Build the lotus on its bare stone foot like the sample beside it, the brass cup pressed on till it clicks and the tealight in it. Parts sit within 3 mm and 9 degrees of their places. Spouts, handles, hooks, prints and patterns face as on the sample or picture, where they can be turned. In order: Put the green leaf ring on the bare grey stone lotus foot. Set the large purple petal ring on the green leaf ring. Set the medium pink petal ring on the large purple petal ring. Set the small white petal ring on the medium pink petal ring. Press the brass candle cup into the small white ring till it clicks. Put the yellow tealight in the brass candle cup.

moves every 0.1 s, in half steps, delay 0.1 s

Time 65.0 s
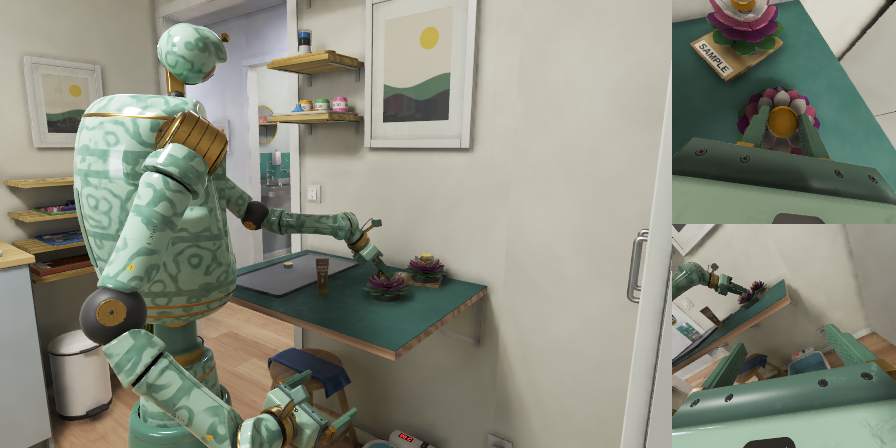C511 R497621442560507579574532441110e415564403 L541601571565574517525501403041e436555582

L500500500
L500494500
hold
hold
L498494499
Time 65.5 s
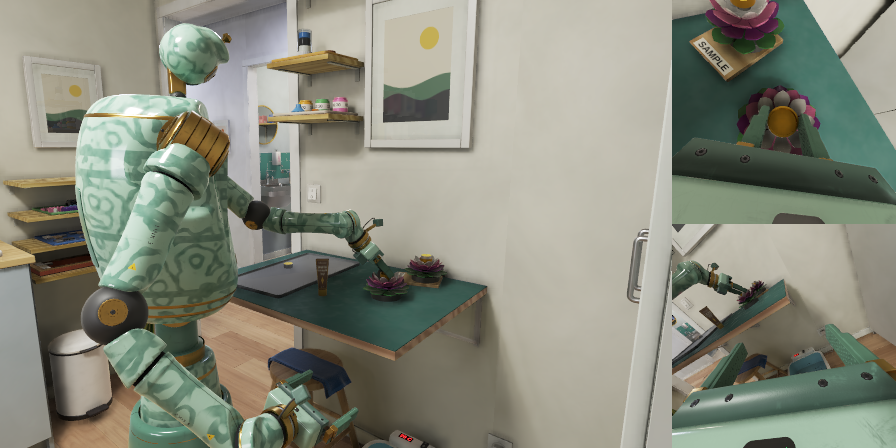C511 R498621442560507579574532441110e415564403 L541601571563576517525501403041e437555582

hold
hold
L500498500
L500502500501500498510
L498502499500500500507
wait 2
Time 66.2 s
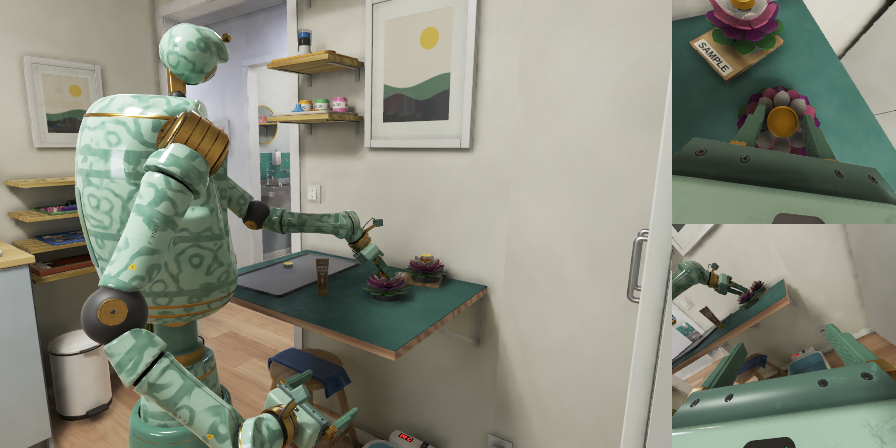C511 R497621442560507579574532441110e415564403 L541601571563576517525501403048e437555582

L498500499
L494490499
L487476501
L473464512501496498500
L455458526501492498500
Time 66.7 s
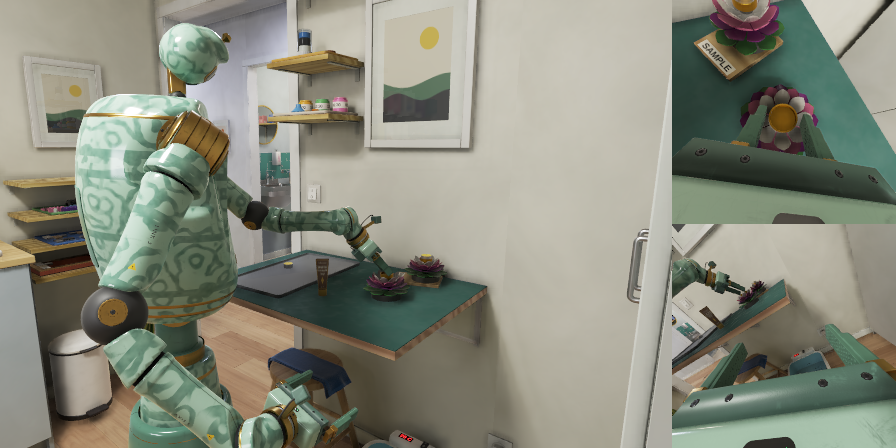C511 R498621442560507579574532441110e415564403 L536595573563575518527501404048e434556585

L440464546500490500500
L431468561500486500500e441520539
L425472569500484500500
L423474573500482500500
L422478572500482500500
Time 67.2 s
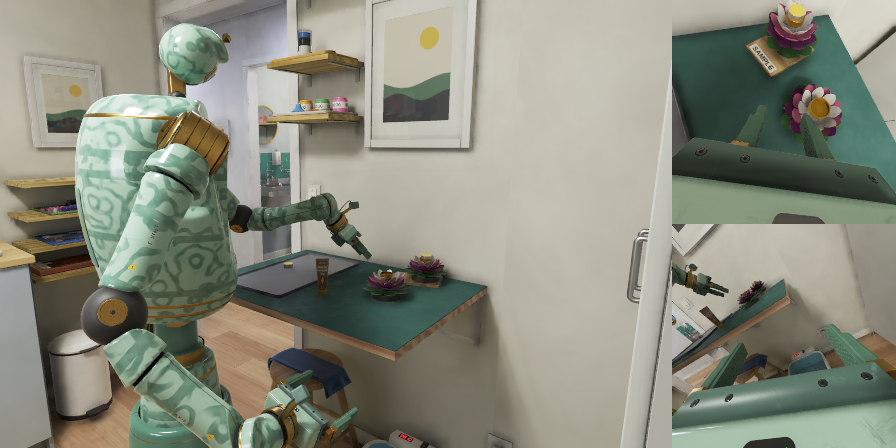C511 R498621442560507579574532441110e415564403 L519587588561575525538500408048e418560596

L421482574501482498500
L421488574501480498500
L420496576502480501500e427498531
L420506576502482501500
L419512573500482500497
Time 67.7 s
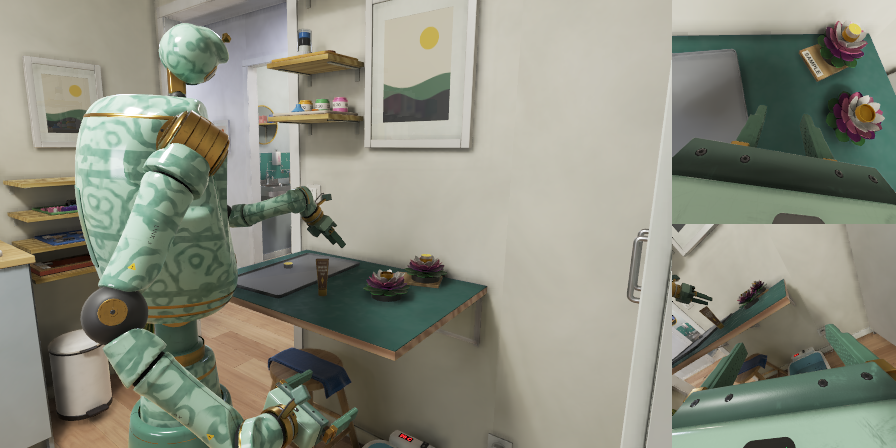C511 R498621442560507579574532441110e415564403 L496585610556574537555500416048e398559606

L420518571500482500500
L422526570500482500500
L425532569501482498500
L425536569503482499500e430478515
L426538568502482501500e436476511
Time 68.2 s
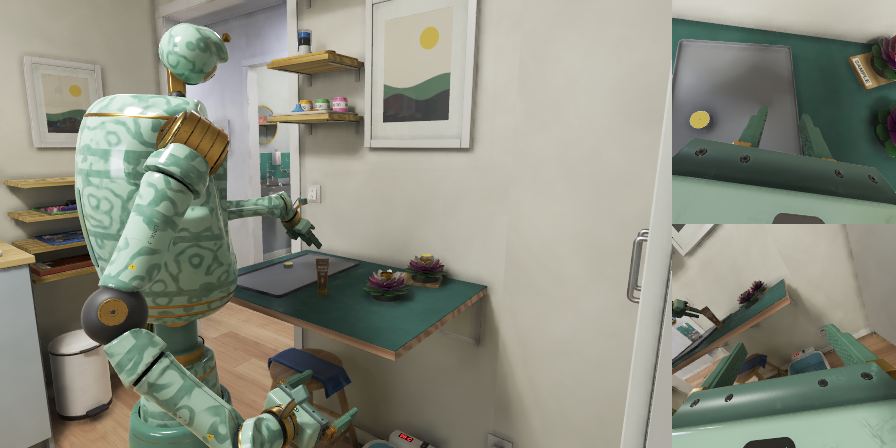C511 R497621442560507579574532441110e415564403 L477593627551574545567500425045e377553613

L427540566500484500497e440472511
L429540565500486500500
L433538562500488500500
L441534554501490498500
L447530544502494501500
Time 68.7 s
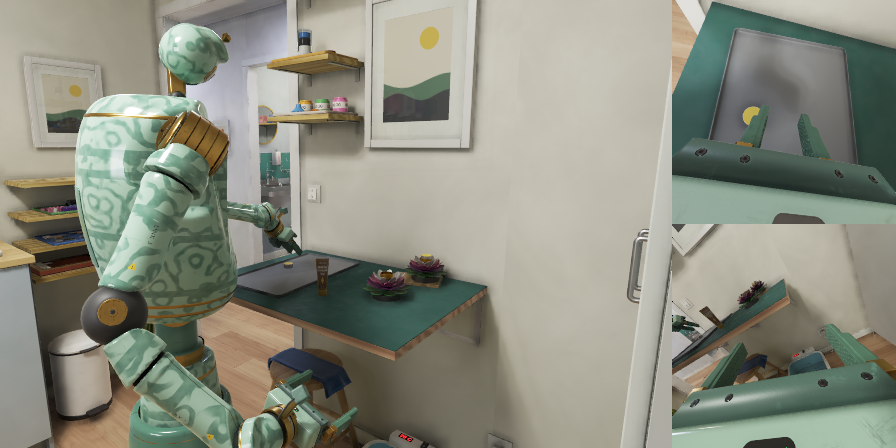C511 R497621442560507579574532441110e415564403 L458603644545573551575499434042e363545616

L462524531
L476516520500498500500
L487508510
hold
hold
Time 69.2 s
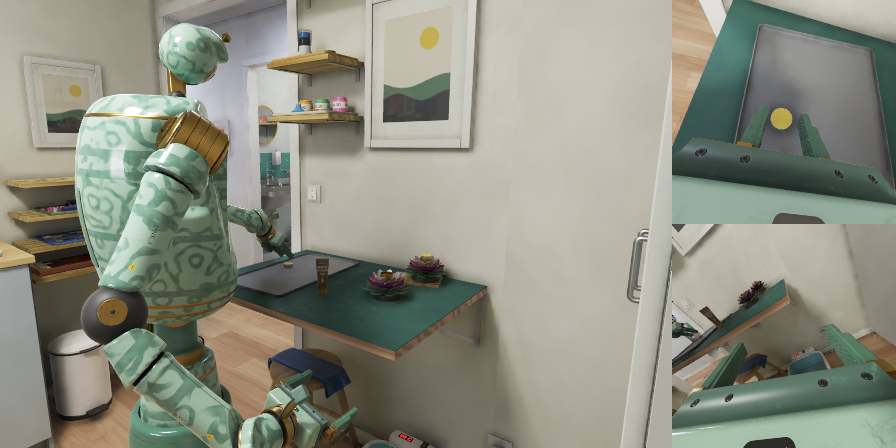C511 R497621442560507579574532441110e415564403 L452607649544573552576500436042e360542617

hold
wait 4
L505506504
L507514508
L509522509
L507526508
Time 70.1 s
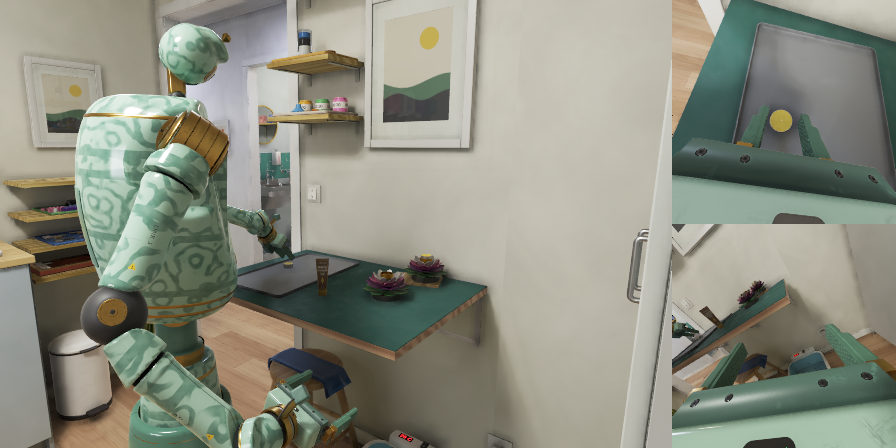C511 R497621442560507579574532441110e415564403 L454610650544573552576500436042e362544616

L503524503
L499518502
L500512500
L500506500
hold
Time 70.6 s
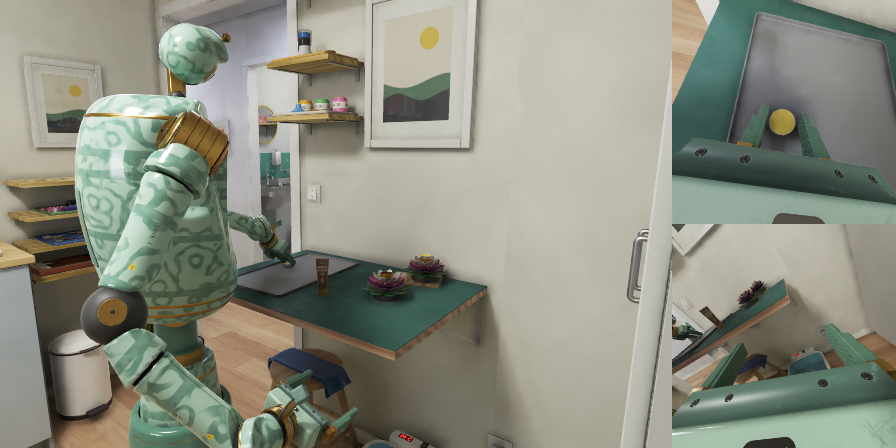C511 R497621442560507579574532441110e415564403 L454615651544573552576500435042e364547615

hold
L500498500502500501497
L500498500502500501496
hold
L500500500500500500497
hold
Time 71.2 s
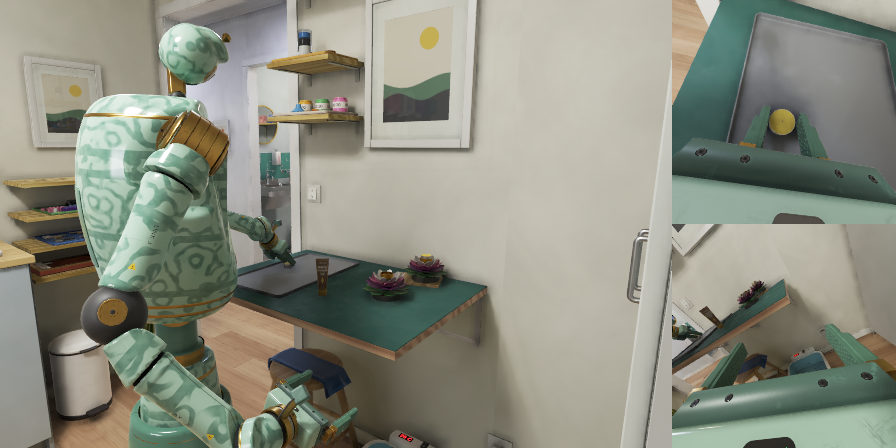C511 R497621442560507579574532441110e415564403 L454614651544573552576501435035e364547615

L498500499500500500497
hold
hold
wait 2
L500488500
L503474499
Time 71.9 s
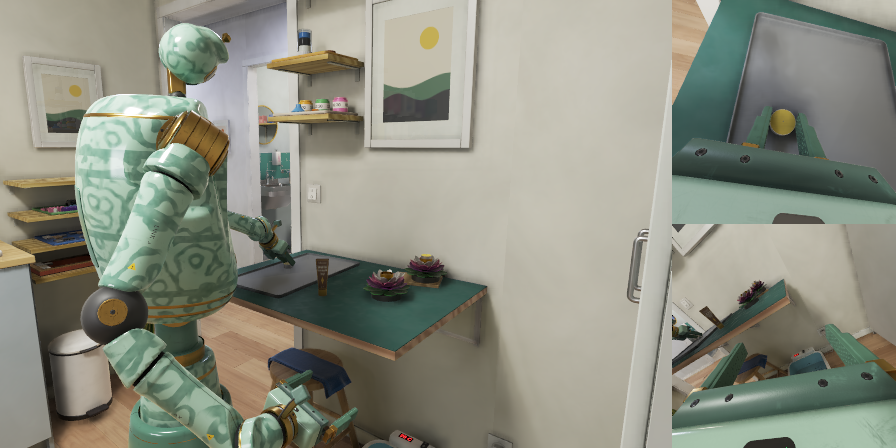C511 R497621442560507579574532441110e415564403 L454614651544573552576501435034e363546615

L506456496500502500500
L513444490
L534446478500506500500e512496508
L558456464500510500500e529518498
L576464453500514500500e547530493
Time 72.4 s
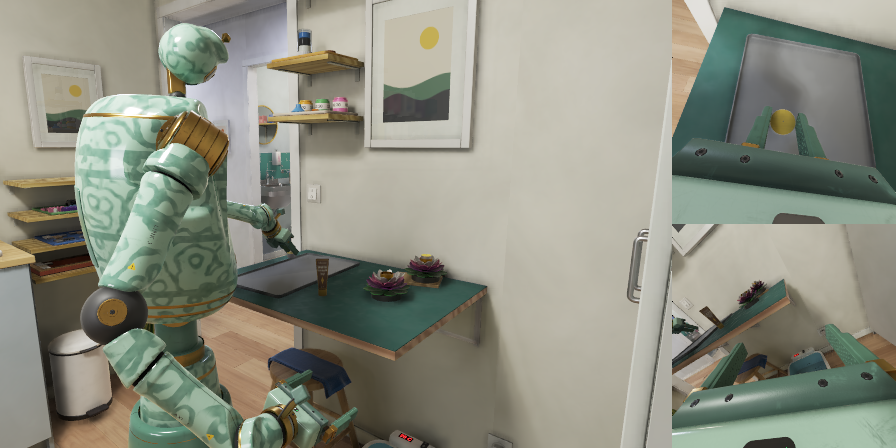C511 R497621442560507579574532441110e415564403 L461601646546573550573501432034e366544617

L585470448500516500500
L586472444500516500500
L584472444500516500500
L585474442498516499500
L584476439498516499500
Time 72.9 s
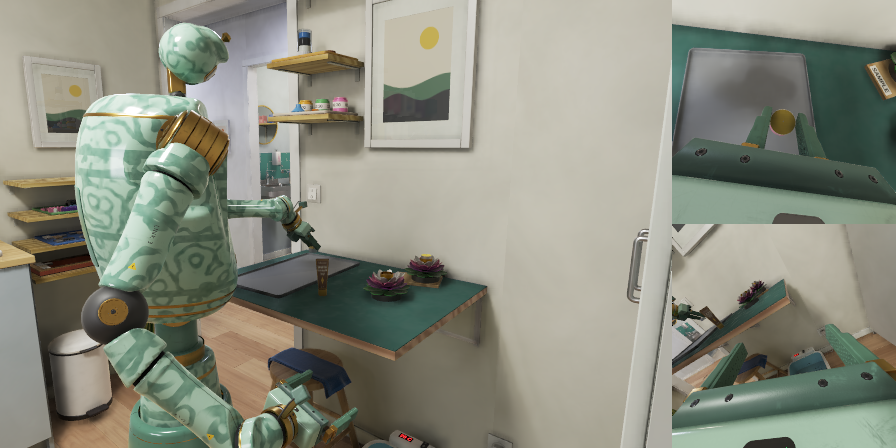C511 R497621442560507579574532441110e415564403 L487593630553573542561501421034e384553614

L581478437501516498500
L580482435501516498500e572524471
L579484430500516500500
L577488427500516500500
L573490425498516499500
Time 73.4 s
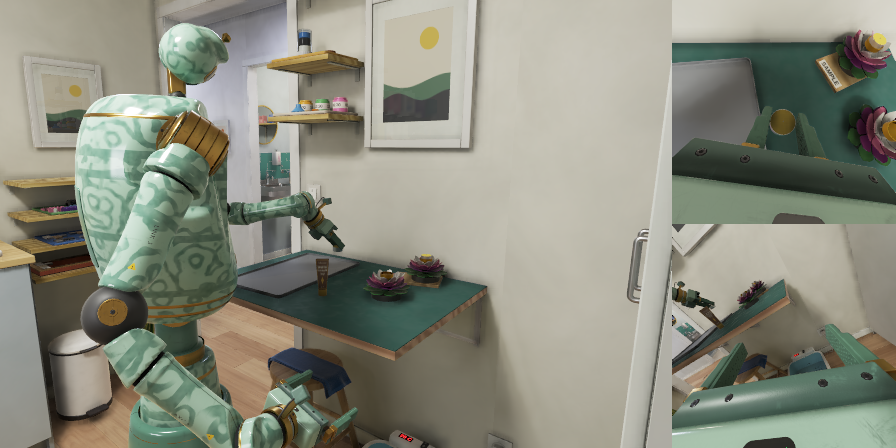C511 R498621442560507579574532441110e415564403 L509589611559573534549501413034e404558606

L569494424498516499500
L566496420500516500500
L565498418500516500500
L564500415498516499500e558502454
L562502416498518499500
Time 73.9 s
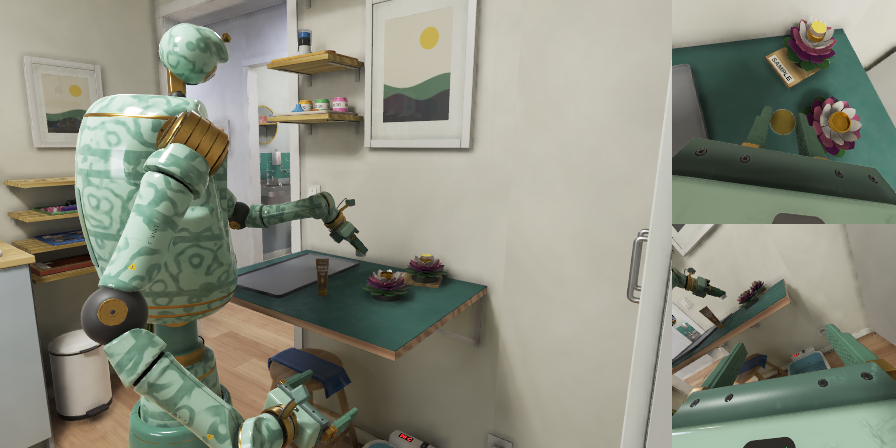C511 R498621442560507579574532441110e415564403 L525588591563573525536501407034e421558596

L558504419501516498500
L555508426501514498500
L547518440500510500500
L535524456500506500500
L521526472498504499500
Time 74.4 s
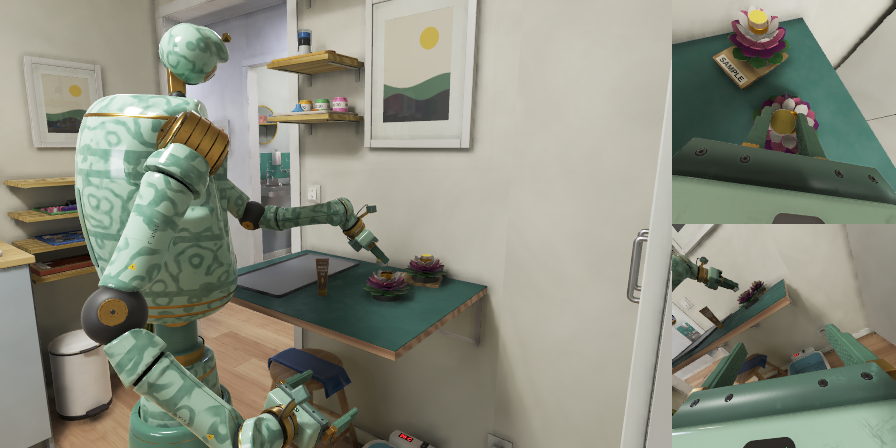C511 R498622442560507579574532441110e415564403 L539592573566573518526501403034e434556585

L510524487
hold
L500504500
hold
hold
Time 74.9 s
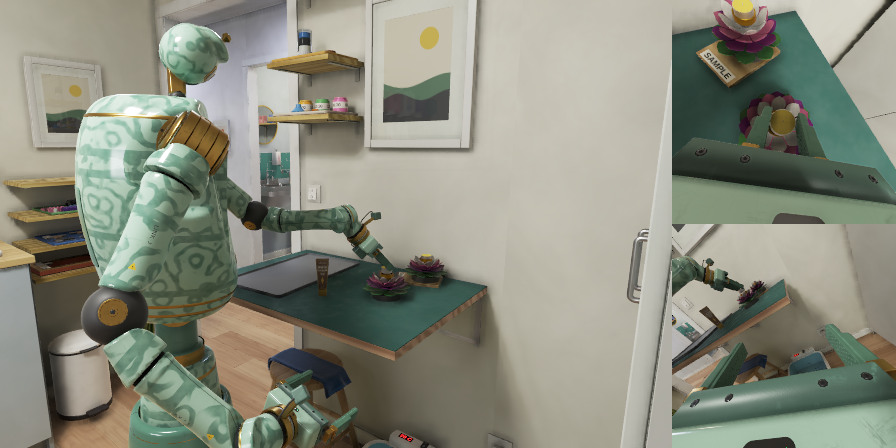C511 R498621442560507579574532441110e415564403 L541595571566573517525500403034e435556583

hold
hold
L499498502
hold
L499498502
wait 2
L498500499
L499502502
L501502503
L501504503
L500508500
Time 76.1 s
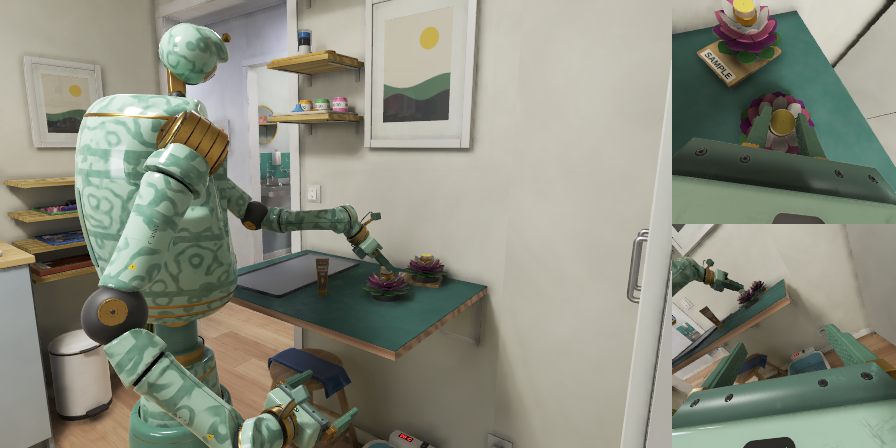C511 R498621442560507579574532441110e415564403 L541595572566573517525500403034e435556583

L500510500
L500510500
hold
L498502499
hold
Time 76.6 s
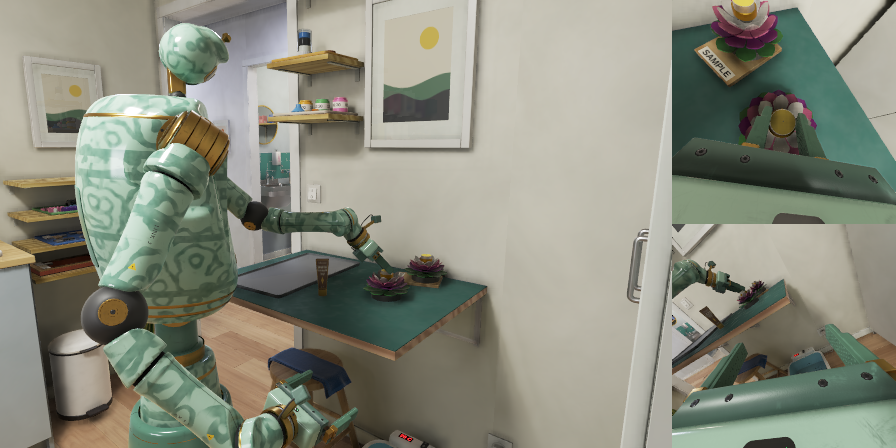C511 R498621442560507579574532441110e415564403 L541598572566573517525500403034e435556583

hold
hold
L499500502500500500512
hold
hold
hold
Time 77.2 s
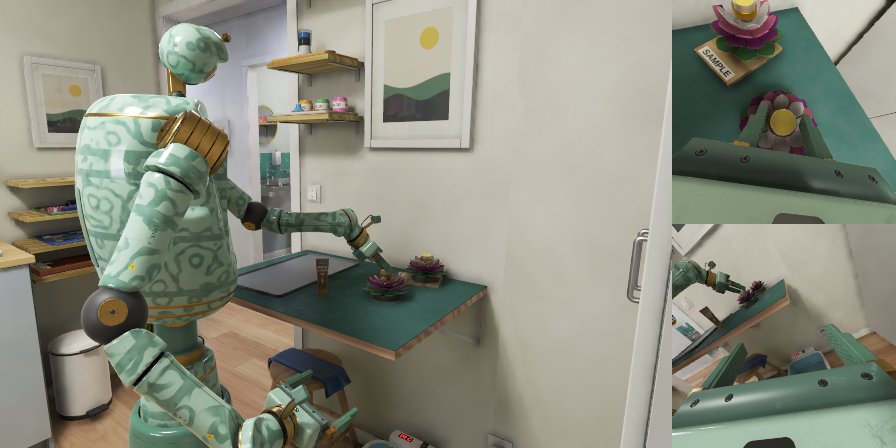C511 R498621442560507579574532441110e415564403 L541598572566573517525500403046e435556583

L498494499
L498486499
L495474498500500500503
L488460497
L475450493500500500510
L459446488
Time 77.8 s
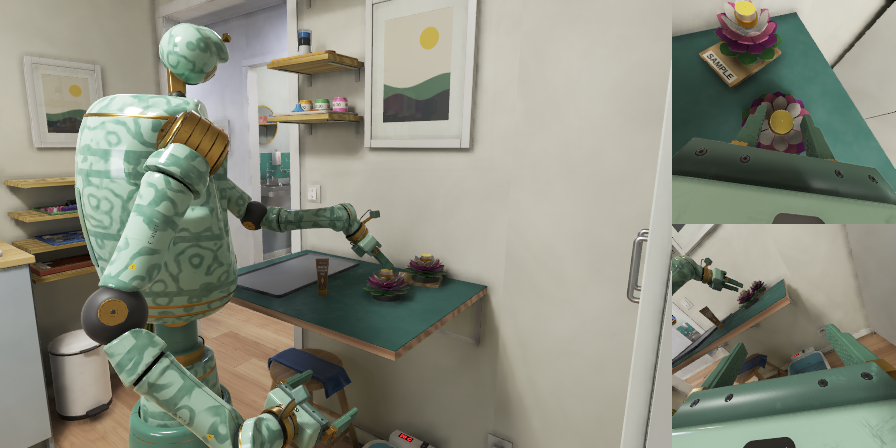C511 R498621442560507579574532441110e415564403 L539591571566573517525500403059e433556585

L451448487500500500508e473518507
L453450488
L462462492502500501503
L476476496
L486488496
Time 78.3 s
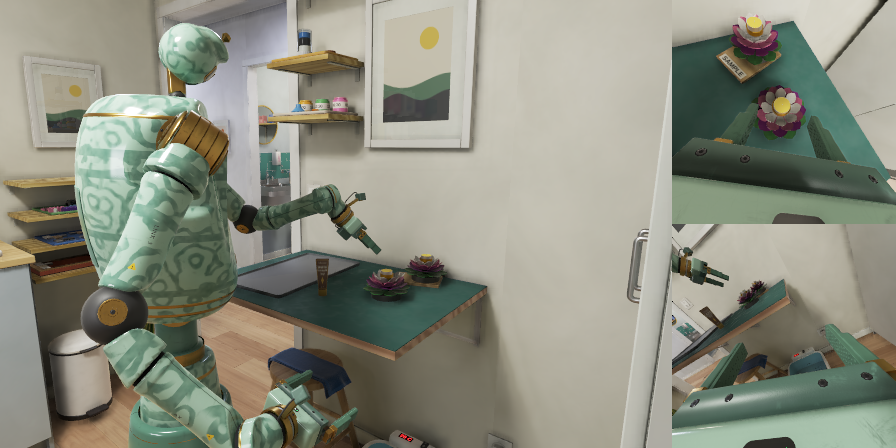C511 R497621442560507579574532441110e415564403 L527579568566573518525501403070e428560587

hold
hold
hold
hold
hold
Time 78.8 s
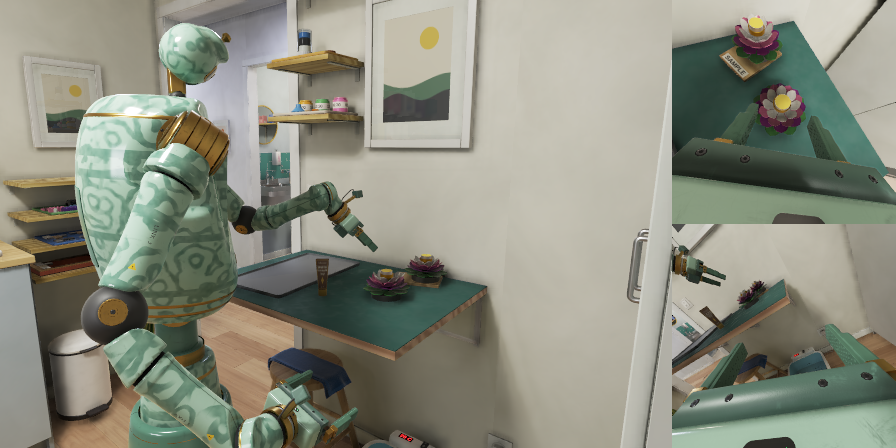C511 R498621442560507579574532441110e415564403 L526578568566573518525501403070e427560587

hold
hold
hold
hold
hold
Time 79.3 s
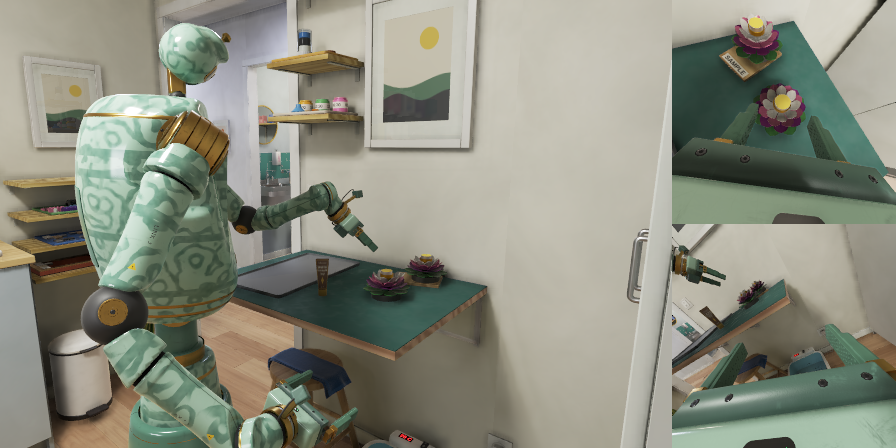C511 R498621442560507579574532441110e415564403 L526578568566573518525501403070e427560587

done
